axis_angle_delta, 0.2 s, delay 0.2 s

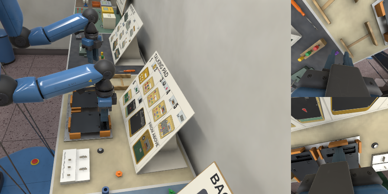R 477 -134 47, 0 0 -100, -2 -100 0, 0. L 448 265 106, 3 1 -100, -72 -70 -3, 28. Base. Camera 420 -825 667, 25 77 -58, 97 -22 12

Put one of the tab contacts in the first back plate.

right position: 0.0 -0.1 -0.4; gripper: 0.0
left position: 0.0 0.0 0.0
base: 0.0 0.0 0.0
